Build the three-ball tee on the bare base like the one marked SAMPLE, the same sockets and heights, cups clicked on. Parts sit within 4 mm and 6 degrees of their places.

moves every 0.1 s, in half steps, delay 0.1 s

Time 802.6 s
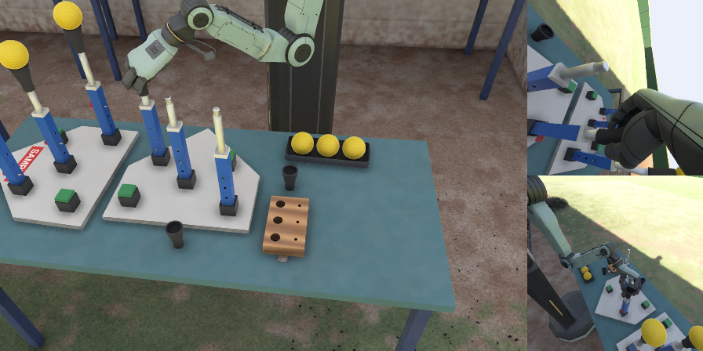C545 R406670509450578538439500421026t516530648i530573649m507578649r487552568e513668551

R501528501t509546481i497479492m500476490
R499532501
R499534501
R500538503
R497532503
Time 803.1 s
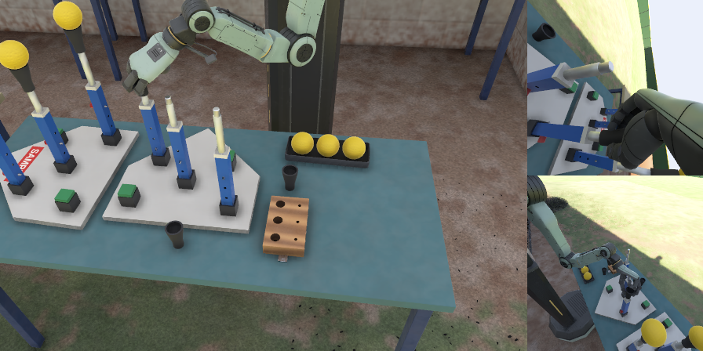C545 R407672509450578538439500421021t514533647i529569648m506578650r487552568e514668552

R499532504
R499536504
R499540504
R499546504
R494504497501500499500
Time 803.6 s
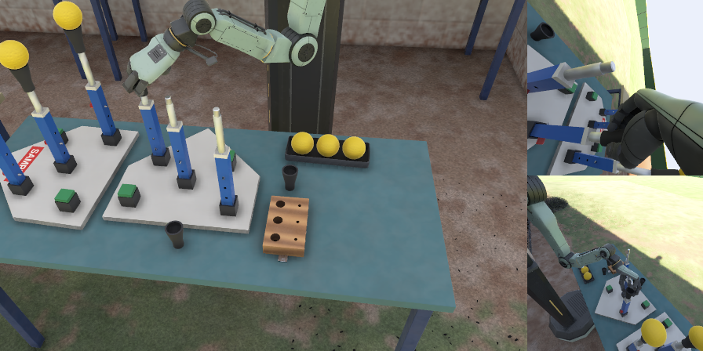C545 R407672509448577537439498420021t514533647i529568648m506578650r487552568e515668552

hold
hold
hold
hold
hold
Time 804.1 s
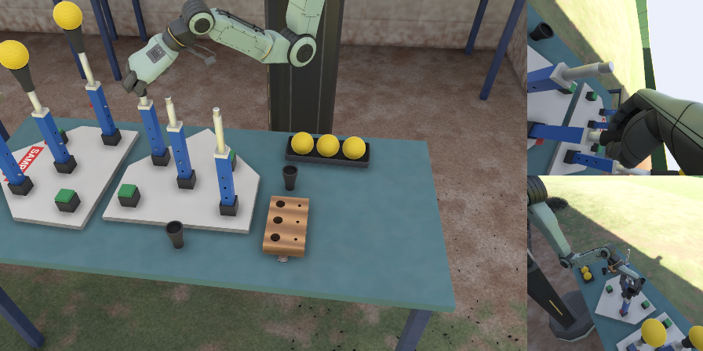C545 R406672509449577538439499420021t516533648i529569648m507578650r487552568e514668552

R497496500
R499486501
R500474500
R500468500
R500478500
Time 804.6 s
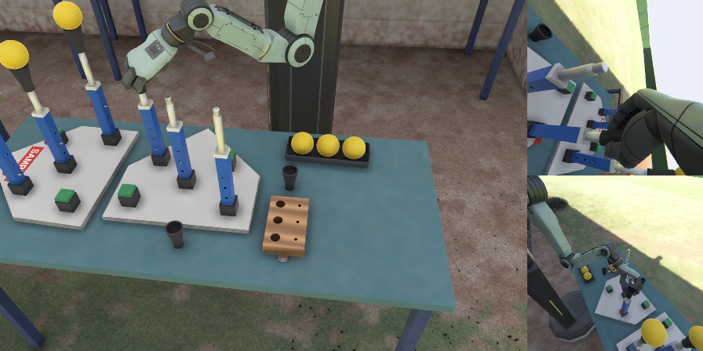C545 R406669509449577538439499420021t517533648i529569648m507577650r487552568e513668551

R500492500t506544481m500476488r499500499
hold
hold
R504506501499500501500
R507512502
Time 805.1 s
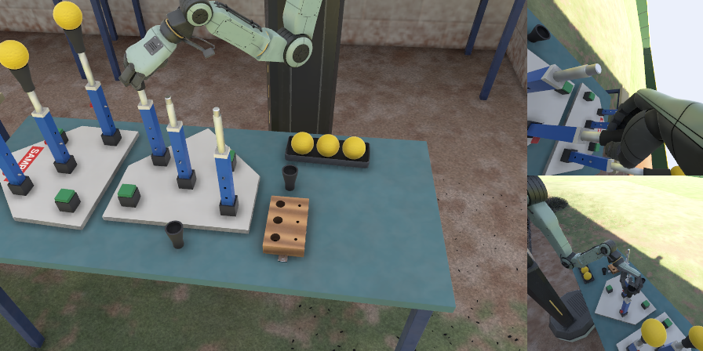C545 R406667509449577538439499420021t516533648i529569648m507578650r486552567e512667550

R508516503500500503500
R507516502500500503500
R504514501
R501512501
R500508500
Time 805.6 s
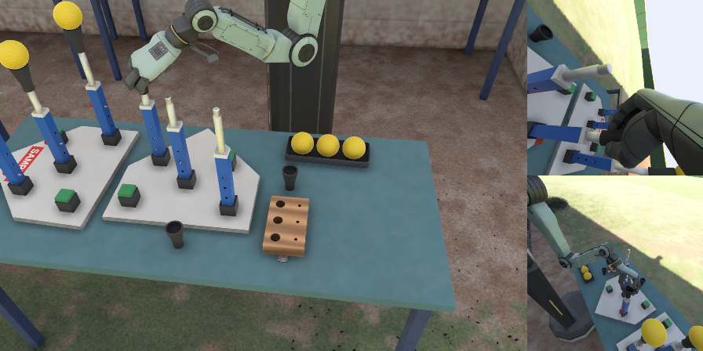C545 R408671509448577537439497420021t516533648i529569648m507578650r486552567e516669553

R500504500
R500502500
hold
hold
Rt503533488i499487495m500482492
Rt501512497i500496498m500493497
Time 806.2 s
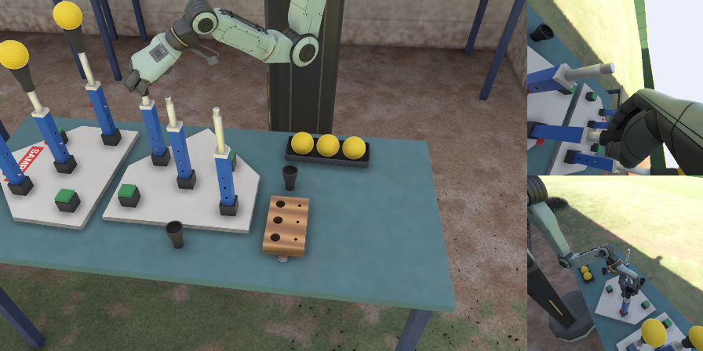C545 R407672509448577537439497420021t516533648i529569648m507578650r486552567e516669553

R500500500500500500500t500499500i499500500m499500500
Ri499501500m500501500
Ri499501500
Rt500501500i500501500m500501500
Rt500498500i500503500m500503500
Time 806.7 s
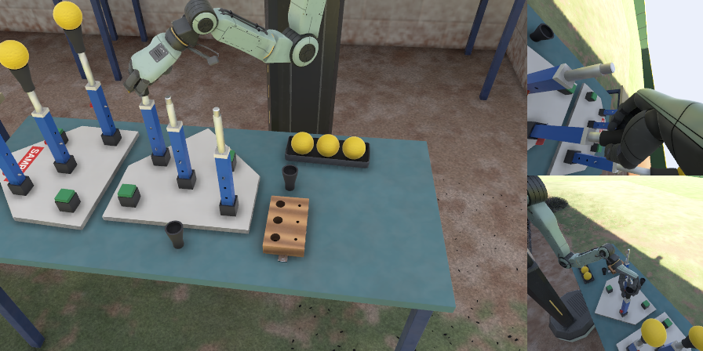C545 R407672509448577537439497421026t516530648i529571648m507580651r486552567e516669553

Rt501495500i501510501m500506499r500498503
Rt503492500i501517501m501508499r500498506
Rt503492500i501517501m501509499r501497509
Rt502493501i501513501m501509500r501498508
Rr500499506
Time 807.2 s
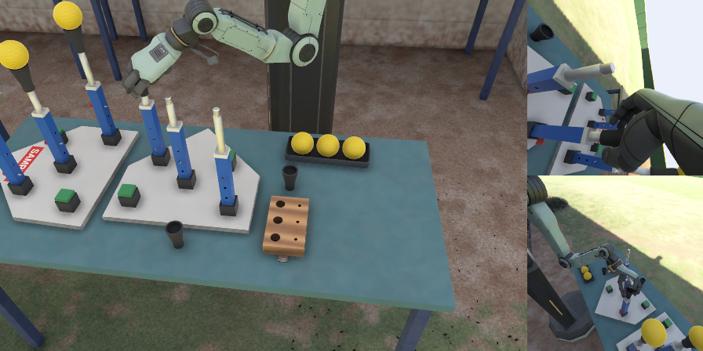C545 R407672509448577537439497420048t519522648i530589649m507590650r486549575e516669553

hold
Rr500500502
hold
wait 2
R507476496
R513452493
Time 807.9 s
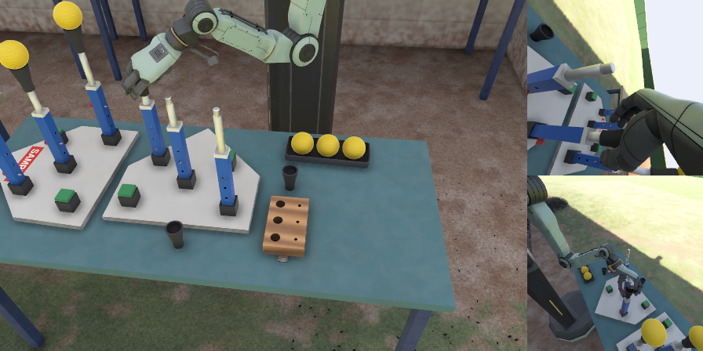C545 R408672509448577537439497421056t519518649i531593650m508594650r487548580e516669553

R514440492
R514446486
R510466459500504500500
R504494429501508499500
R486518405501510499500
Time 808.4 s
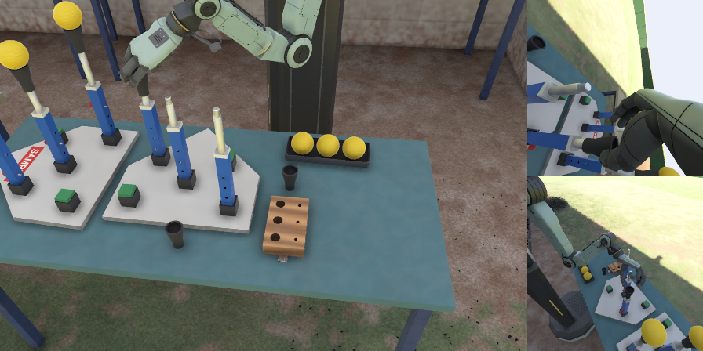C545 R411659502449577538438497422056t519518649i531593650m508594650r487548580e511667548

R469536394501512501500
R460544393501512501500
R463544396501510499500
R479544395501508499500
R500544391501506501500
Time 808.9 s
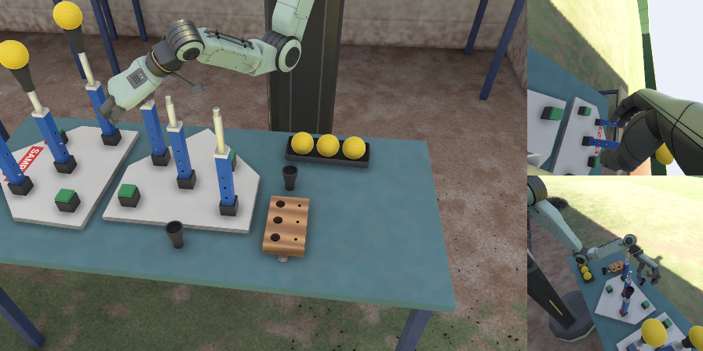C545 R403669474454576546429500429056t519518649i531593650m508594650r487548580e502660531

R530542393
R556540400500498500500
R572540410500496500500
R577542419500494500500
R574554425500492500500
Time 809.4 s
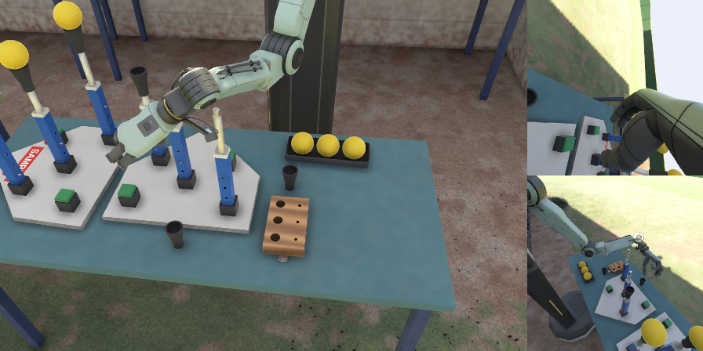C545 R415681447454575547428501430056t519518649i531593650m508594650r487548580e503653516

R569564430501492501500
R557562441501492501500
R546556455499492501500
R533544468497494500500
R523532478497494500500
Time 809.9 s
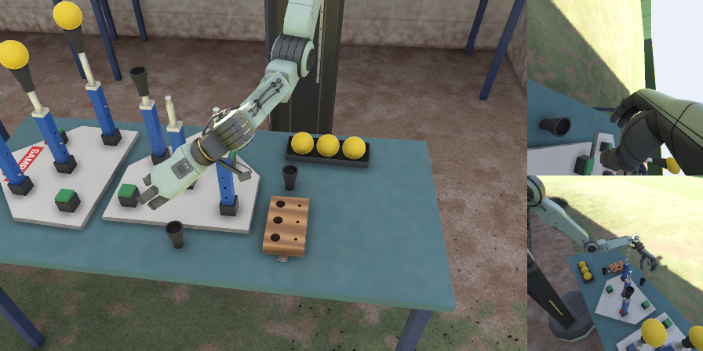C545 R431697430450574545433501426056t519518649i531593650m508594650r487548580e510652509

R513516487
hold
hold
hold
R500502500
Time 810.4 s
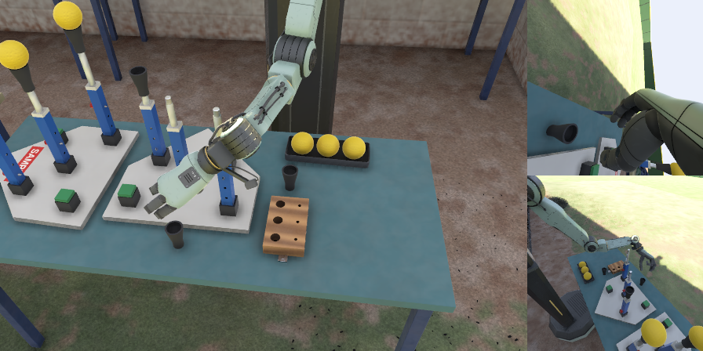C545 R433700428449574543435500424056t519518649i531593650m508594650r487548580e512651508

R500514500e499512499
R500530500e499530499
R500544500e500540500
R500548500e499540499
R500546500e499538499
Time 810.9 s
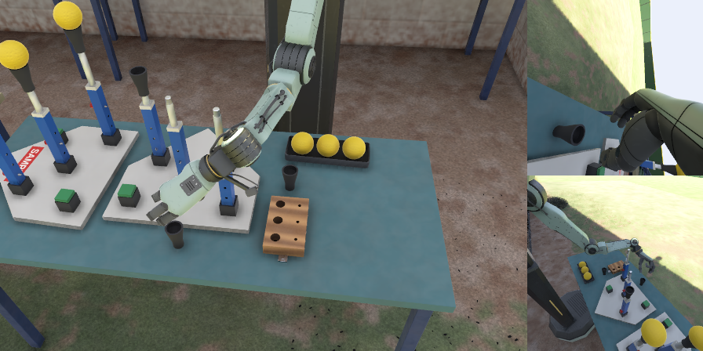C545 R433707428449574543435500424056t519518649i531593650m508594650r487548580e511657508

R500538500500500500500e500538500
R500534500e500538500
R500536500e500538500
R500536500e500538500
R500526500e500540500
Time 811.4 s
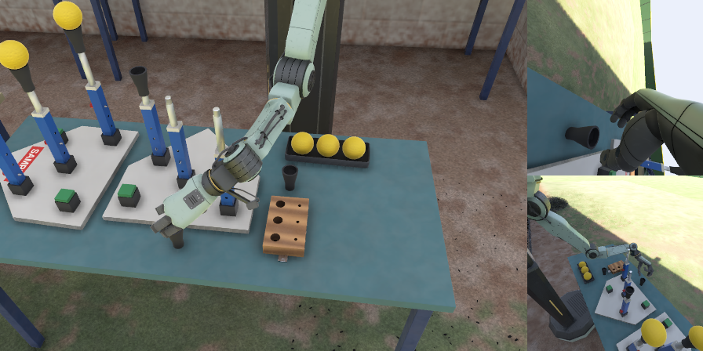C545 R433718428449574544435500424056t519518649i531593650m508594650r487548580e511667508

Re500524500
hold
hold
hold
R500502500
R500504500t500499500i500502500m500501500
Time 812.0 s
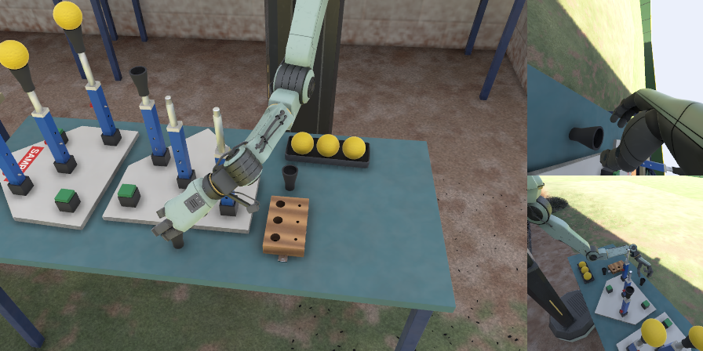C545 R433720428449574543435500424056t519518649i531593650m508594650r487548580e511672508

R499514501t500496500i500504500m500504500
R497524503
R497524503
R497518503
hold
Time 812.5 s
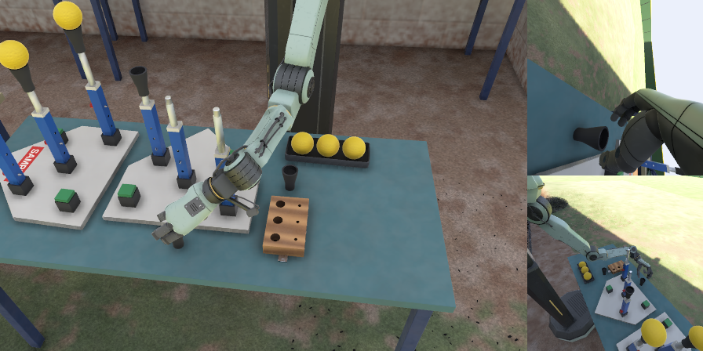C545 R433725428449574544435500424063t519515649i531597650m508598650r487548580e511672508

hold
R500502500
R499516501
R497528503
R494538506
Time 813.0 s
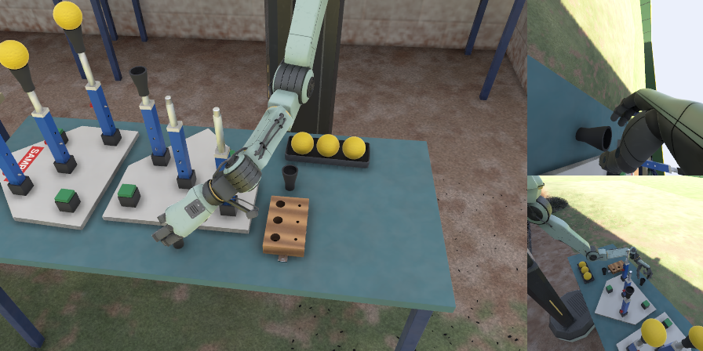C545 R432727429449574544435500424063t519515649i531597650m508598650r487548580e511672508

R494542506
R496538504
R497532503
R497524503
R499518501
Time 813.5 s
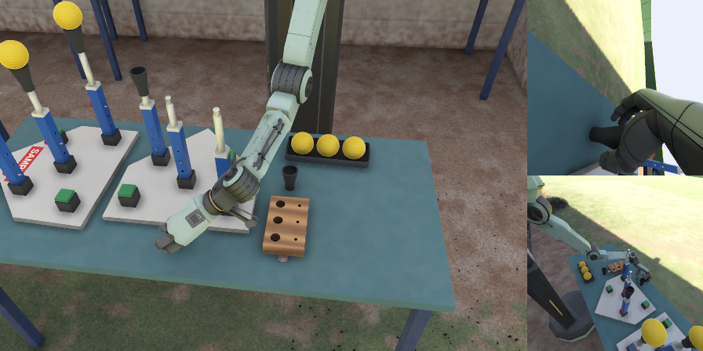C545 R431737430449574544435500424064t519515649i531597650m508598650r487548580e510671507

R499508501
hold
hold
hold
Rt500504500i500496500m500496500
Rt500506500i500495500m500495500
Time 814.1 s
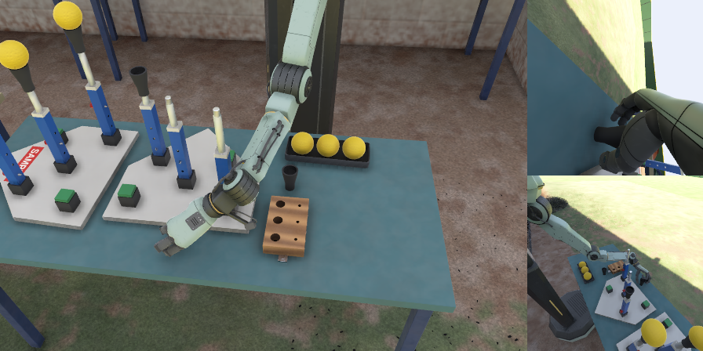C545 R431740430449574544435500424064t519515649i531597650m508598650r487548580e509671507

Ri500495500m500495500
Rt500505500i500495500m500495500
Rt500504500i500495500m500495500
Rt500504500i500495500m500495500
Rt500504500i500495500m500495500
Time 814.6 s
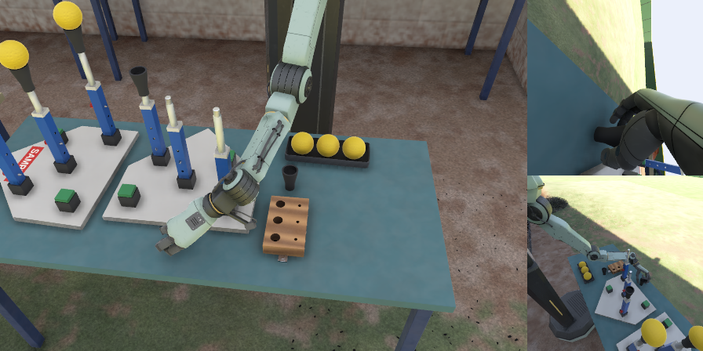C545 R431740430449574544435500424049t519522649i531590650m508590650r487548580e509671507

Rt500505500i500495500m500495500
Rt500505500i500495500m500495500
Rt500505500i500494500m500495500
Rt500505500i500494500m500495500
Rt500506500i500494500m500495500
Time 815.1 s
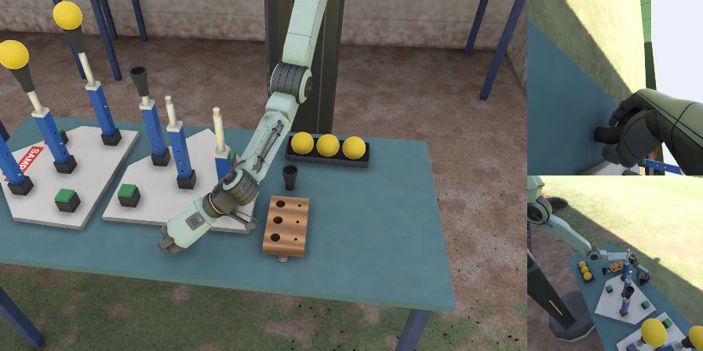C545 R431740430449574544435500424034t519528649i531582650m508582650r487548580e509671507

Rt500501500i500494500m501500500
Rt501511497i499495498m500496498
Rt503530491i498488496m500487495r500501497
Rt505545481i497480492m499479491r500500496
Rt506547479i497477491m499477490
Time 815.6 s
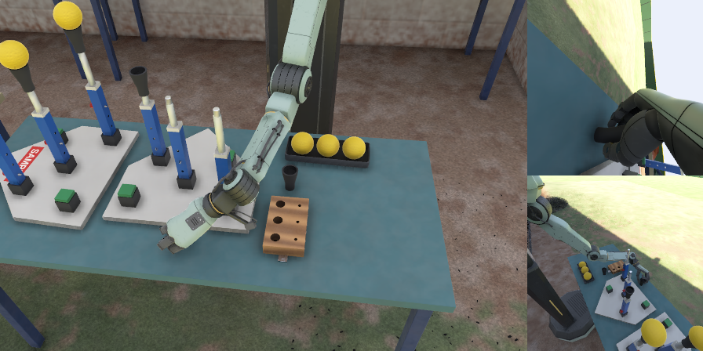C545 R431740430449574544435500424028t520531649i531578650m508580650r487548579e509671507

Rt505547479i497475490m498476489r500500497
Rr500500497
Rt505545479r500500497
Ri495476491r500501497
R500486500r500501497
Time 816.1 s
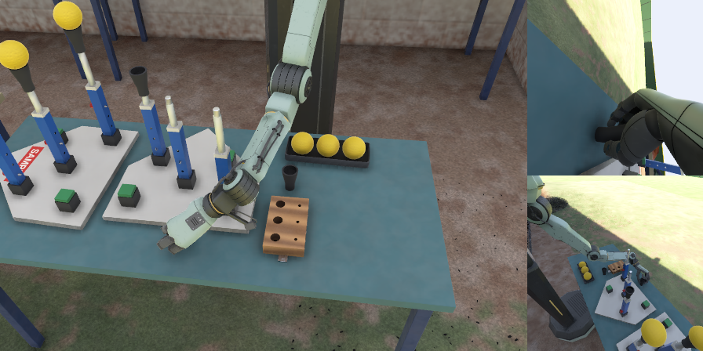C545 R431740430449574544435500424025t520534648i532577650m507580650r487548573e509671507

R501460499
R504434499501498499500r500501497
R510414499501496496500
R513398499503494492500
R513384499503492492500t505545480r500502499
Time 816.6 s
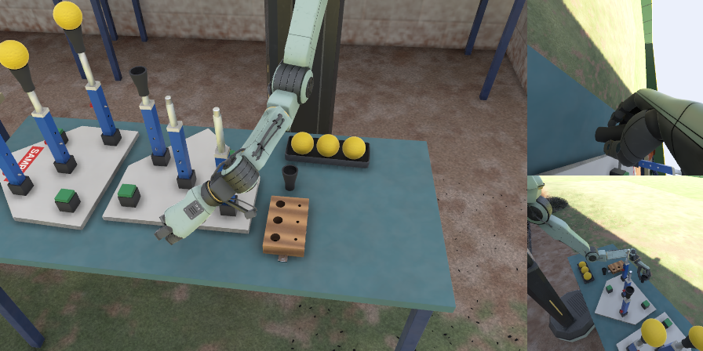C545 R432727430450575543436501423025t520534648i531578650m506580650r487550569e511673510

R510378504502490490500
R506378511500488489500
R491378520499486487500
R476382529497484489500
R460388539494482489500
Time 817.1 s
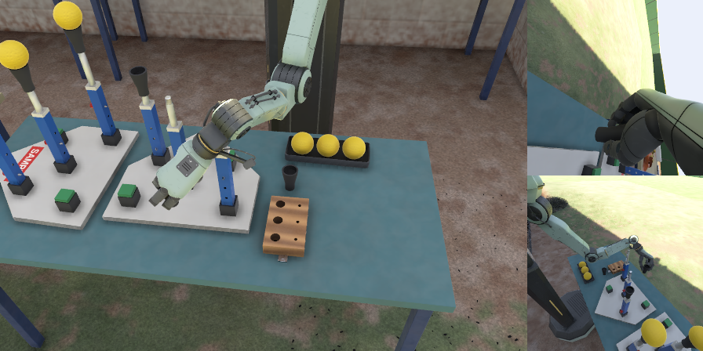C545 R433694432452580537446506416025t520534648i531577650m506580650r487552568e509673511

R444398546493482487500
R431410556492480491500
R423420564490478496500
R420430570490480498500
R419436571491482503500
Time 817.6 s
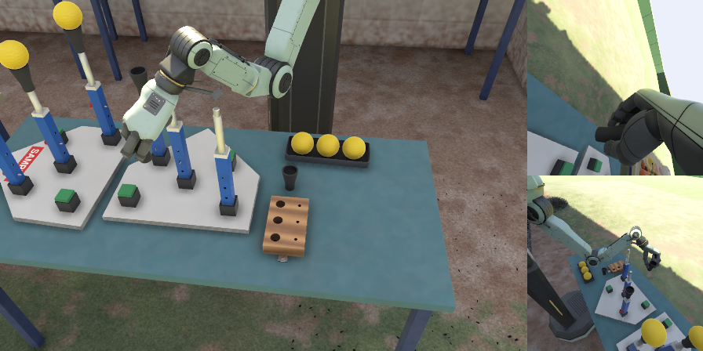C545 R418668445453586521464503407025t520534648i531578650m506580650r487552568e494670514

R423440573493484507500
R428440573494486511500
R436442569496488513500
R447450560497490511500
R461460546498494510500
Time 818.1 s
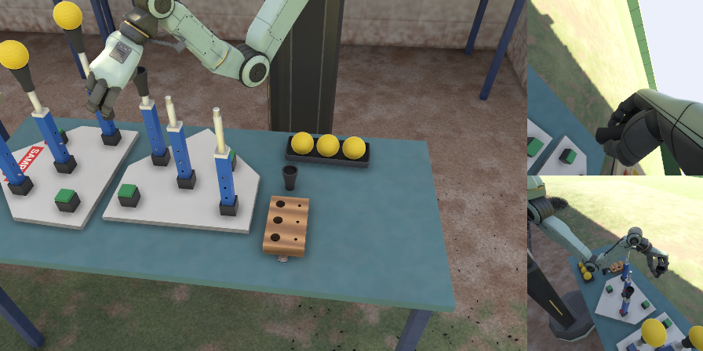C545 R398651464445583507479495402025t520534648i531577650m506580650r487552568e478666524

R474470534498496510500
R484482521
hold
R500498500501500501500
R501500499t504544480i496475490m501476489
